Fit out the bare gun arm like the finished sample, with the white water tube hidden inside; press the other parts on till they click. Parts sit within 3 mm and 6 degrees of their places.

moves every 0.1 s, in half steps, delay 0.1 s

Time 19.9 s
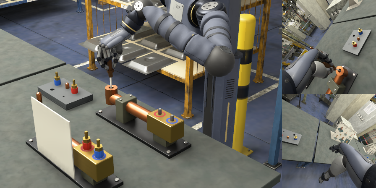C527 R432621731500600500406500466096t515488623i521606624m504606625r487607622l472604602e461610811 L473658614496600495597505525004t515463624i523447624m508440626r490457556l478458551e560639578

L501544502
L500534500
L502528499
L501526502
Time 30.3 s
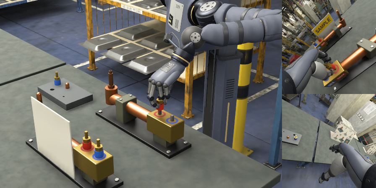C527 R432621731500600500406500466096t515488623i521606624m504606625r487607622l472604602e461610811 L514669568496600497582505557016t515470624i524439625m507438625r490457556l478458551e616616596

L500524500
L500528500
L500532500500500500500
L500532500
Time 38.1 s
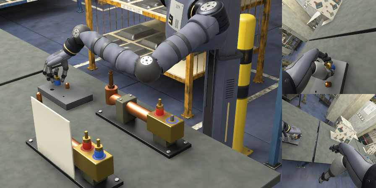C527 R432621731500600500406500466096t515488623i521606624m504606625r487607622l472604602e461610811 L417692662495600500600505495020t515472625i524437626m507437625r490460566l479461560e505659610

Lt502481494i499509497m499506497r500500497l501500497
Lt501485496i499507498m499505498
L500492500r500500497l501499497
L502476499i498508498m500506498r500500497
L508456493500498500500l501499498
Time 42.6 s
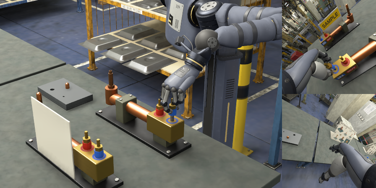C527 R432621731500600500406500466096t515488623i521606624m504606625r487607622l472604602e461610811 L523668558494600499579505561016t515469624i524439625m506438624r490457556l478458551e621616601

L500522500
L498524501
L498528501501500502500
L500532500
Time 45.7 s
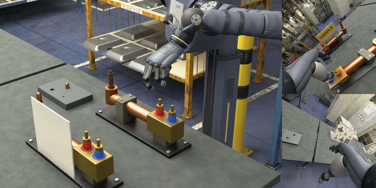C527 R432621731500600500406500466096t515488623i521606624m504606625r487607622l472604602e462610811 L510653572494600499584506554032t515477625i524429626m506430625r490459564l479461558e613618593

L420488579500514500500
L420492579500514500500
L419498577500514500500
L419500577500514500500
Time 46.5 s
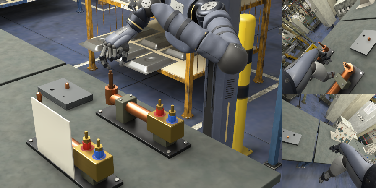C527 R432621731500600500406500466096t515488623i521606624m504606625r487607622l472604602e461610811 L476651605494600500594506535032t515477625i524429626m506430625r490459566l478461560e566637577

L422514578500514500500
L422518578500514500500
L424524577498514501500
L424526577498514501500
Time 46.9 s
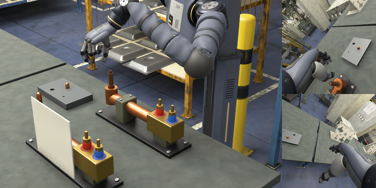C527 R432621731500600500406500466096t515488623i521606624m504606625r487607622l472604602e461610811 L459654622495600500597505525032t515477625i524429626m506430625r490459566l478461560e541642581

L425532574500514500500
L426538573500514500500
L429548570500514500500e437518542
L434558567501514502500
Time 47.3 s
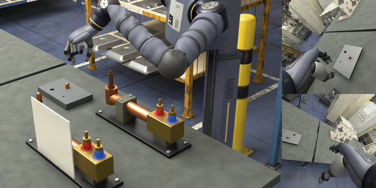C527 R432621731500600500406500466096t515488623i521606624m504606625r487607622l472604602e461610811 L443661638496600500599504515032t515477625i524429626m506430625r490459566l478461560e523646590

L443566557499514503500
L453572547498512501500
L467570530500510500500
L480564518501508502500
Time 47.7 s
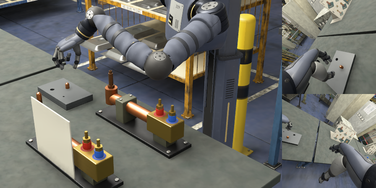C527 R432621731500600500406500466096t515488623i521606624m504606625r487607622l472604602e461610811 L430674651496600500600504505032t515477625i524429626m506430625r490459566l478461560e513652599

L491550509501506502500
L497536502
L500520500
L502506499
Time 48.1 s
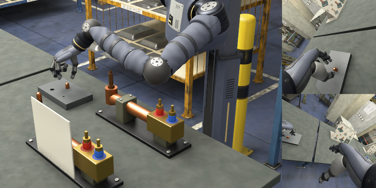C527 R432621731500600500406500466096t515488623i521606624m504606625r487607622l472604602e461610811 L427685653496600500600504500032t515477625i524429626m506430625r490459566l478461560e513657601

hold
hold
L503510501
L505522502
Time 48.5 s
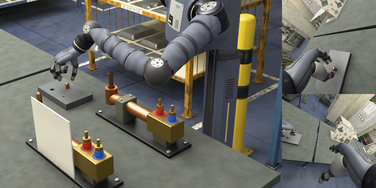C527 R432621731500600500406500466096t515488623i521606624m504606625r487607622l472604602e461610811 L427686653495600500600505501032t515477625i524429626m506430625r490459566l478461560e513658601

L504528500
L502526499
L500522500
L500518500
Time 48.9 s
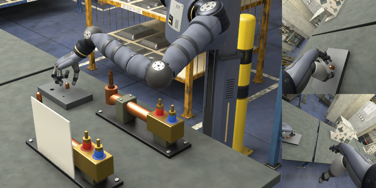C527 R432621731500600500406500466096t515488623i521606624m504606625r487607622l472604602e461610811 L428692653495600500600505501032t515477625i524429626m506430625r490459566l478461560e515660601

L498510501
hold
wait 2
Lt500494500i500506500m501504501
hold
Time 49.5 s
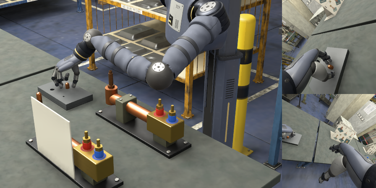C527 R432621731500600500406500466096t515488623i521606624m504606625r487607622l472604602e461610811 L428694654495600500600505501032t515477625i524429626m506430625r490459566l478461560e515662602

Lt500494500i500506500m501505500
Lt500495500i500506500m500506500
Lt500495500i500506500m500506500
Lt500495500i500506500m500506500
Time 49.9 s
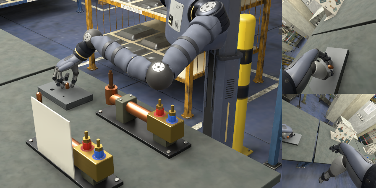C527 R432621731500600500406500466096t515488623i521606624m504606625r487607622l472604602e461610811 L428693654495600500600505501019t515470625i524436626m507435625r490459566l478461560e515662602

Lt500495500i500506500m500506500
Lt500494500i500506500m500506500
Lt500498499i500503499m500502499
Lt501493498i499503499m499503498l501500499
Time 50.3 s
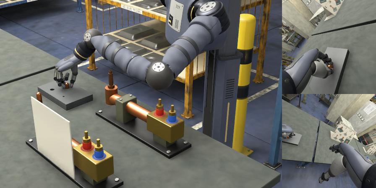C527 R432621731500600500406500466096t515488623i521606624m504606625r487607622l472604602e461610811 L428693654495600500600505501010t515466625i524442626m507441627r490459566l478461560e515662602

Lt501489496i499504498m499505497r500500497l501500497
Lt501487496
L503492498i499506498m500506497r500500497e500490496
L507478496r500500497l501500497e500480491
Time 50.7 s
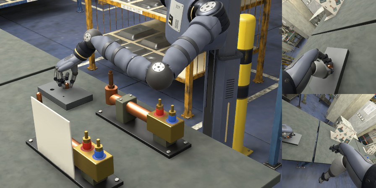C527 R432621731500600500406500466096t515488623i521606624m504606625r487607622l472604602e461610811 L428694653495600500600505501008t515465624i524443626m506441626r490459564l479461557e515662602

L514464488500498500500e506480485
L528456477500494500500r500500497
L541448463500492500500r500499497l500500498
L552442455500492500500
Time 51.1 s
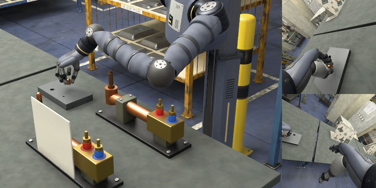C527 R432621731500600500406500466096t515488623i521606624m504606625r487607622l472604602e462610811 L431687651495600500600505503007t515465625i524444626m506441625r490459561l479461555e517658598

L560440448499490498500
L564440446499488498500m500506498r500499497l500499498
L565440445500488500500
L565442445502490499500
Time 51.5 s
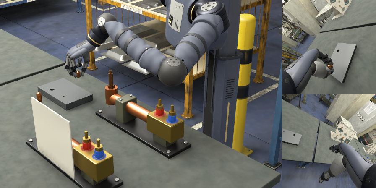C527 R432621731500600500406500466096t515488623i521606624m504606625r487607622l472604602e461610811 L443675640495600499599505510007t515465625i524444626m506441625r490458558l479460553e526652590

L567444444501490497500
L568446441499490498500r499499499l500499500
L566450442499490498500e572464469
L564456446499490498500
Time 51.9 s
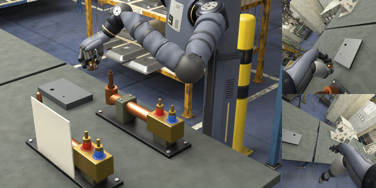C527 R432621731500600500406500466096t515488623i521606624m504606625r487607622l472604602e462610811 L457663628495600499598505518007t515465625i524444626m506441626r490458556l478460551e540646583

L558464452499490498500
L548474459501492497500
L537486468
L526500476500498500500
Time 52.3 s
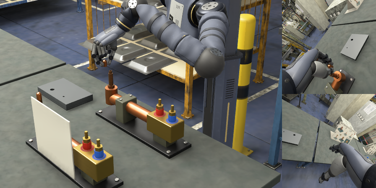C527 R432621731500600500406500466096t515488623i521606624m504606625r487607622l472604602e461610811 L469655618496600499597504525007t515465625i524444626m507441626r489457556l478459551e554640578

L515506487
L507504496
hold
L500500500
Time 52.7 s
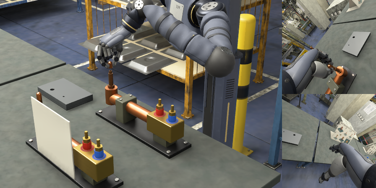C527 R432621731500600500406500466096t515488623i521606624m504606625r487607622l472604602e461610811 L473655614496600499597505525007t515465625i524444626m507441626r489457556l478459551e560639578

hold
L500504500
L500510500499500503500
L502514499
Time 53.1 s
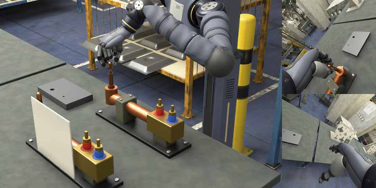C527 R432621731500600500406500466096t515488623i521606624m504606625r487607622l472604602e461610811 L473656614496600499597505525007t515465625i524444626m507441626r489457556l478459551e560639578

L502514499
L499512498
L500512500
L500510500
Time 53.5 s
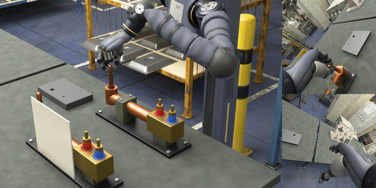C527 R432621731500600500406500466096t515488623i521606624m504606625r487607622l472604602e461610811 L473659614495600498597506525007t515465625i524444626m507441626r489457556l478459551e562640578

hold
hold
hold
L500504500t500482494i498508497m499510496r500500501
L500510500t502474489i497513495m499514493
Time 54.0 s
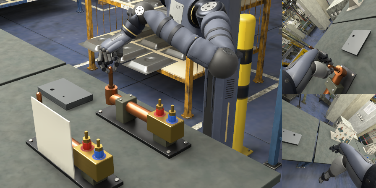C527 R432621731500600500406500466096t515488623i521606624m504606625r487607622l472604602e461610811 L473660614495600498597506525007t515465624i524444626m506441626r489457556l478459551e563640578

L500514500t502473489
L500518500m499514493r500500499
L500522500t502473489
L500524500
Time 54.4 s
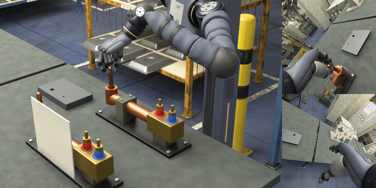C527 R433621731500600500406500466096t515488623i521606624m504606625r487607622l472604602e461610811 L473661614494600498597507525005t515464624i523446625m506442625r490457556l478459551e563641578

L501516497
L501508497
L498506497
hold
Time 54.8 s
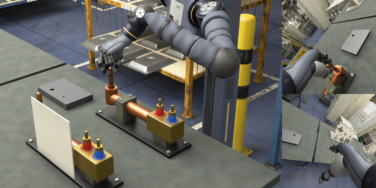C527 R432621731500600500406500466096t515488623i521606624m504606625r487607622l472604602e461610811 L473662614494600498597506525004t514463624i523446625m505442625r490458556l478459551e564641578

hold
Lt502480492i498508497m500511495
L499506498t501493498i499503499m500504498
L501504497t500501500i500499500m500499500
Lt500502500i500498500m500498500
L501500497t500503500i500497500m500497500
L499496498t500504500i500496500m500496500
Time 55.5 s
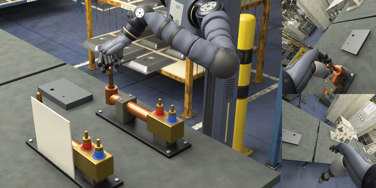C527 R432621731500600500406500466096t515488623i521606624m504606625r487607622l472604602e461610811 L473662614494600498597506525008t514466625i524444625m505440626r490458556l478459551e563641578

L499482498t501512500i500487500m500488500r500500503l500501502
L500470500t501518500i500476499m501481500r500501504l501502505
L503452501t501516500i500480500m501485500r500502507l500501504
L506436503i500489500r500501504
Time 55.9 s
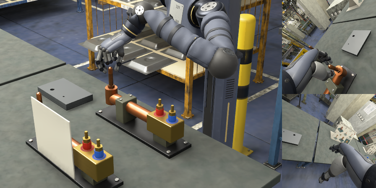C527 R432621731500600500406500466096t515488623i521606624m504606625r487607622l472604602e461610811 L473658614495600498597506525031t515476625i524432625m505429626r490458558l478460553e562640578

L520424512m501498500r500499503l500500502
L536418519r500500502e486468499
L544422521r500500502
L541432520l501500502
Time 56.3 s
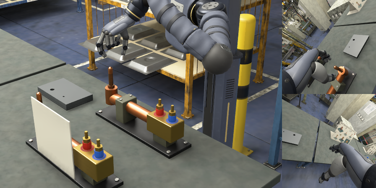C527 R432621731500600500406500466096t515488623i521606624m504606625r487607622l472604602e461610811 L477643616494600498597506525050t515486625i524420625m506421626r490458563l478460557e558635577

L535448517r500500502
L526460513
L514478508r500501501l500500501
hold
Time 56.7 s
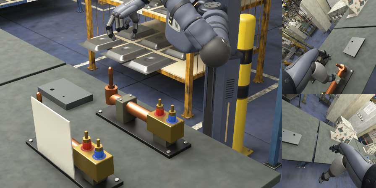C527 R432621731500600500406500466096t515488623i521606624m504606625r487607622l472604602e461610811 L485631620494600498597506525051t515486625i524421625m506421626r490459565l479460559e556631578

hold
hold
hold
hold
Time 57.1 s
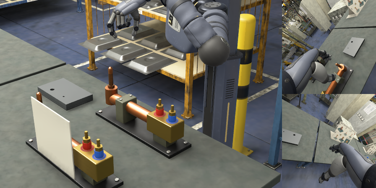C527 R432621731500600500406500466096t515488623i521606624m504606625r487607622l472604602e461610811 L486630620495600498597506525051t515486625i524421625m506421626r490460566l478461559e555630578

hold
hold
hold
hold
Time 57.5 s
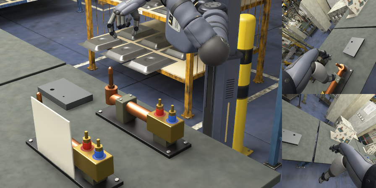C527 R432621731500600500406500466096t515488623i521606624m504606625r487607622l472604602e461610811 L485630620495600498597506525051t515486625i524421625m506421626r490460566l478461559e555630578

done
